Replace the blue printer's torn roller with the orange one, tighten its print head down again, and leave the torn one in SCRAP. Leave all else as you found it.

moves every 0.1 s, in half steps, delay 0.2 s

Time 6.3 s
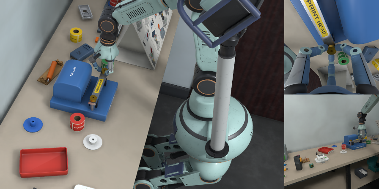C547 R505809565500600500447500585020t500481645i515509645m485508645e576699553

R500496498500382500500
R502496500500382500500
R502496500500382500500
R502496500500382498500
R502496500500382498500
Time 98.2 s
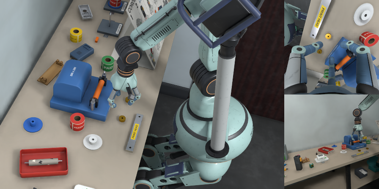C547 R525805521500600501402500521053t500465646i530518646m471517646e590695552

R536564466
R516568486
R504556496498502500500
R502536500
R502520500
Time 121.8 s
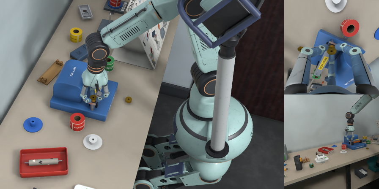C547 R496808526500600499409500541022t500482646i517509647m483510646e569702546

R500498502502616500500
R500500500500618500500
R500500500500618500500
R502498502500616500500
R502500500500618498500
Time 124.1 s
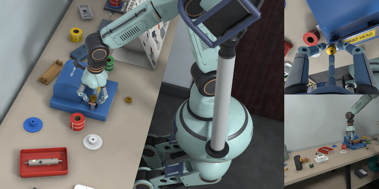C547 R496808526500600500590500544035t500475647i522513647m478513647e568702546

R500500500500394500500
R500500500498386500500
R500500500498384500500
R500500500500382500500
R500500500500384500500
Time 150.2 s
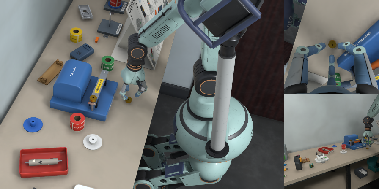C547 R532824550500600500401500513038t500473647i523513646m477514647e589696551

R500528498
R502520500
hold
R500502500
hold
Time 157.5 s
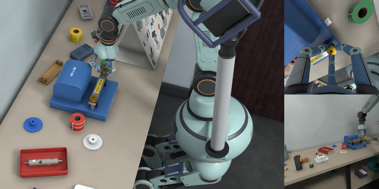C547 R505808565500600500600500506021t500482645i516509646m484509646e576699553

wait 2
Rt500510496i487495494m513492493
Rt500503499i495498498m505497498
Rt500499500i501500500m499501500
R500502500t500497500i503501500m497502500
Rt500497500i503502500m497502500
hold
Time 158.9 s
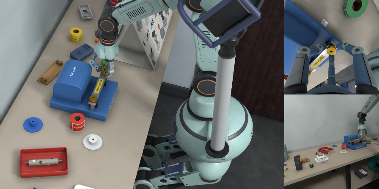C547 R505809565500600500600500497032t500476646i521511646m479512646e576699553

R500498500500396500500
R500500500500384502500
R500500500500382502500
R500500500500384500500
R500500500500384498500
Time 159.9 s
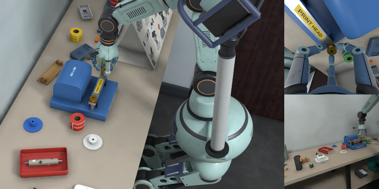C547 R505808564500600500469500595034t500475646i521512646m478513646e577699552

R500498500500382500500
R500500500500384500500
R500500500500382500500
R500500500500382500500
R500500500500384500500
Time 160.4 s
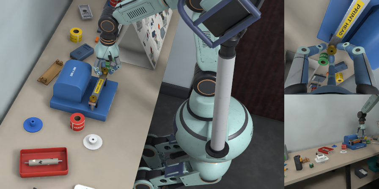C547 R505808564500600500401500514034t500475646i521512646m478513646e577699552

R500500500500384500500
R500500500500382500500
R500500500500382498500
R500498500500384498500
R498500500500382500500
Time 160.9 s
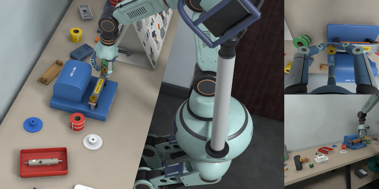C547 R505808564499600500444500417034t500475646i521512646m478513646e577699552

R500500500498382500500
R500500500498382500500
R500500500500382502500
R500500500500382502500
R500498500500390500500
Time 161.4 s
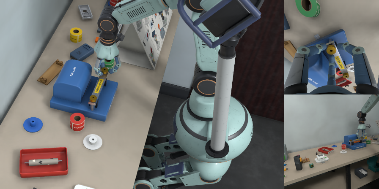C547 R505808564500600500550499413034t500475646i521512646m478513646e576699552

R500500502500434500500
R500500500500478500500
R500500500500496500500
hold
hold
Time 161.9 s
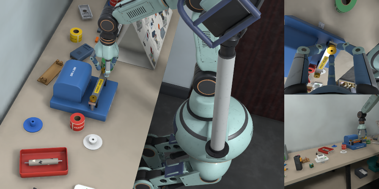C547 R505808565500600500595500470034t500475646i521512646m478513646e577699552

Rt500505500i496497500m504497500
Rt500511500i491494500m510494500
Ri491494500
Rt500501499i497498498m503498498
Rt500504497i493496495m507496495
Rt500508495i489493493m511494493
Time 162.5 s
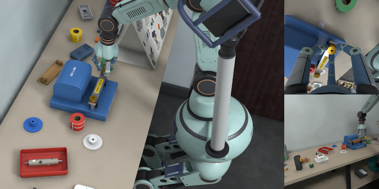C547 R505808565500600500595500470023t500482647i517510647m483510648e577699552

R500500500500504500500i489494494
R500498500500524500500
R500498500500552500500
R500498500500582500500m510494495
R500498500500606500500
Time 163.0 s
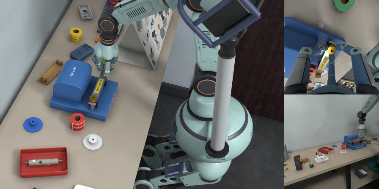C547 R505808565500600500593500463022t500482646i516509646m483510646e577699552

R500498500502616500500
R502498500502616500500
R502500500500616500500
R500500500500616500500
R500498500500618500500
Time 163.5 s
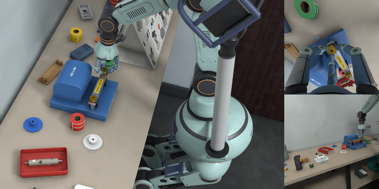C547 R505808565500600501523501403022t500481646i516509646m483509646e577699552

R500498500500618500500
R500500500500618500500
R500500500500618500500
R500498500500618500500
R500498500500618500500
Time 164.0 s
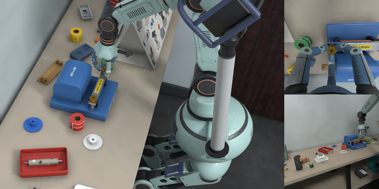C547 R505808565500600501423500436022t500481646i516509646m483509646e577699552

R500500500500620500500
R500500500500618500500
R500498500500616500500
R500498500500618500500i491494495
R500500500500616500500
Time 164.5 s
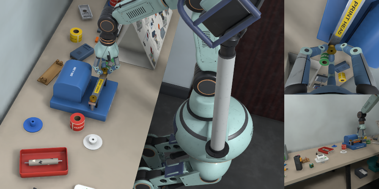C547 R505808565500600500409500541022t500481646i516509646m483509646e576699552

R500500500502618500500
R500498500502616500500
R500498498500618500500
R500500500500618502500
R500500500502618500500
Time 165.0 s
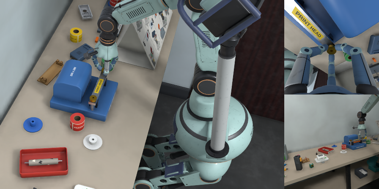C547 R505808565501600500497500600022t500481646i516509646m483509646e576699552

R500498500502618500500
R500500500500618500500
R500500500500618500500
R500498502500608500500
R500498502500566500500
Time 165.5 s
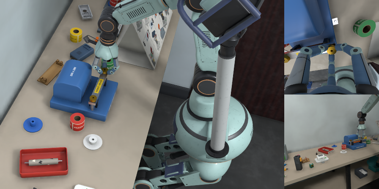C547 R505808565500600500589500546022t500481646i517509645m484509646e577699552

R500500502500526500500
hold
hold
Rt500506498i493495497m507495497
Rt500502499i498498499m502498499
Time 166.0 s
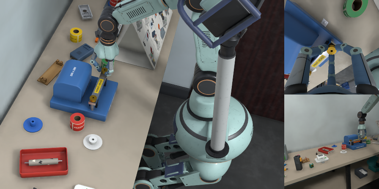C547 R505808565500600500600500495022t500481646i517509646m483509646e576699553

Rt500499500i501501500m499501500
Rt500497500i503502500m498502500
R500500500t500497500m498502500
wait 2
Rt500498500i501501500m499501500
R500500500500496500500i502501500m499501500
R500500500500474500500i502501501
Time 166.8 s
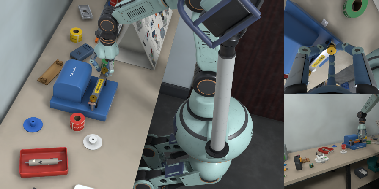C547 R505808565500600500600500495030t500478646i520511646m480512646e576699553

R500500500500448500500t500499501
R500500498500418500500m499500501
R500500498500394500500m499500500
R500500500500386500500
R500500500500384500500
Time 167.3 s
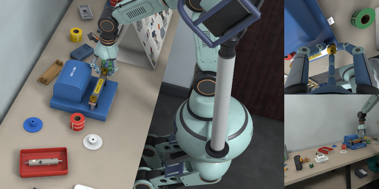C547 R505808564500600500590500543034t500475647i522512647m479513647e576699552

R500500500500382500500
R500500500498382500500
R500500500498384500500
R500500500500384500500
R500500500500382500500
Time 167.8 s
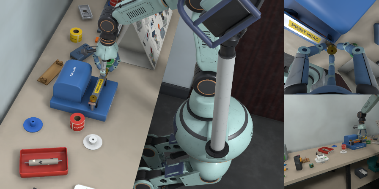C547 R505808564500600500502500600034t500475647i522512647m478512646e576699552

R500500500500384500500
R500500500498382500500
R500500500498382500500
R500500500500382500500
R500500500500384500500
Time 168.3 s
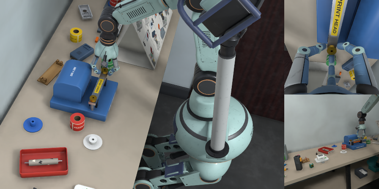C547 R505808564500600500411500546034t500475647i522512647m478512646e577699552

R500500500500382500500
R500500502500384500500
R500500500500382500500
R500500500500382500500
R500500500500382500500
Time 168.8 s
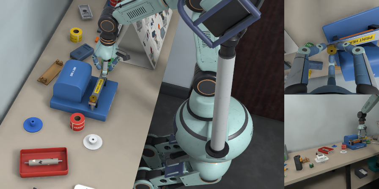C547 R505808565500600500420500441034t500475647i522512647m478512646e577699552

R500500500500384500500
R500500500500384500500
R500500500500384500500
R500500500500382500500
R500500500500382500500
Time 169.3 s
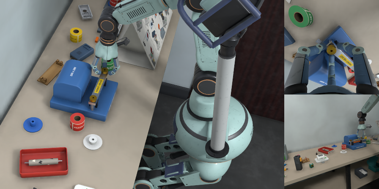C547 R505808565500600500518500402034t500475647i522512647m478512646e577699552

R500500500500382500500
R500500500500390500500
R500500500500432500500
hold
hold
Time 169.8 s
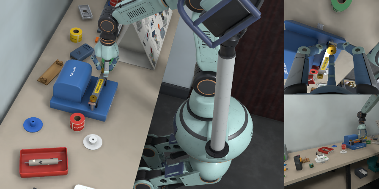C547 R505808565500600500594500466034t500475647i522512647m478512646e577699552

hold
Rt500512500i490494500m510494500
hold
Rt500503499i497499499m502499499
Rt500503496i496498496m503498496
Rt500507495i491495494m508495494
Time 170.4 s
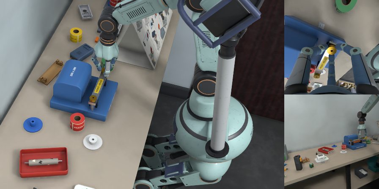C547 R505808565500600500595500470023t500481648i517510648m483510647e577699552

Rt500510495i489494494m510494494
R502498500500512500500t500509496i490494495m510495496
R502498500500536500500m509495496
R500498500500568500500
R500498500500596500500
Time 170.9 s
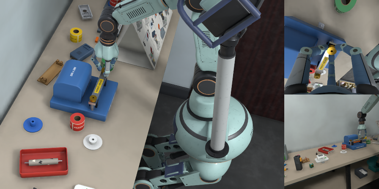C547 R505809565500600500594500466022t500481646i516509646m483509645e576699552

R500498500500610500500
R500498498500616500500
R500498498500616500500
R500498500500618500500
R500498500500618500500
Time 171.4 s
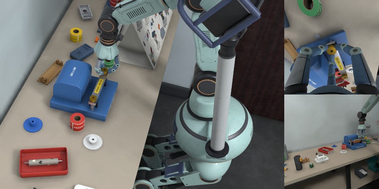C547 R505809565500600500534500406022t500481646i516509646m484509645e576699552

R500498500500616500500
R500498500500618498500
R500498500500618498500
R500498500500616500500
R500498500500616500500
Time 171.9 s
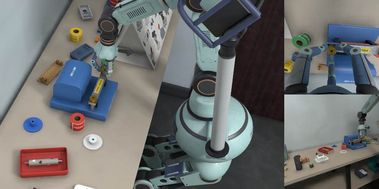C547 R505809565500600500430500428022t500481646i516509646m484509645e576699553

R500498500500618500500
R500498500502618500500
R500498500502616500500m508494495
R500498500500618500500
R500498500500618500500
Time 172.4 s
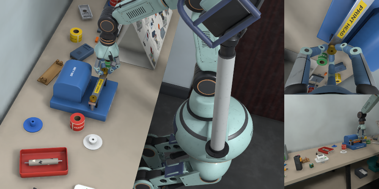C547 R505809565500600500405500531022t500481646i516509646m484509645e576699552

R500496500500616500500
R500496500500616500500
R500498500500618500500
R500498500502616500500
R500496500502618500500
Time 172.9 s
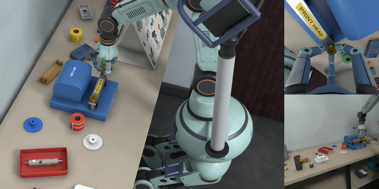C547 R505809565500600500486500599022t500481646i516509646m483509645e576699553

R502496500500616500500
R502498500500616500500
R500496500500616500500
R500496500500618500500
R502496500500592500500
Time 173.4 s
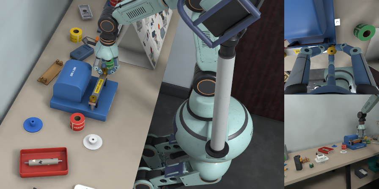C547 R505809565500600500582500557022t500481646i516509646m483509645e576699552

R502496500500542500500
hold
hold
R500496500500500498500t500507497i493495496m506496497
Rt500502499i498498499m502499499
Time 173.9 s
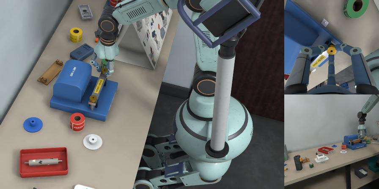C547 R505809565500600500600500496022t500481646i516509646m483509645e577699552

Rt500499500i501501500m499501500
Rt500497500i503502500m497501500
Rt500497500m497501500
Rm498501500
Rt500498500i502501500
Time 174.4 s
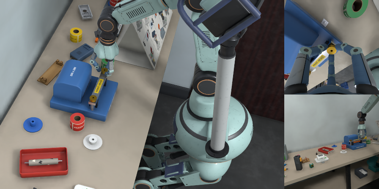C547 R505808565500600500600500496026t500479646i518510646m482510645e576699553

Rm499501501
R500502500500496500500t500499500i502501501m499502501
R500502500500476500500t500499500
R500500500500448500500
R500500500500418502500
R500500500500396502500
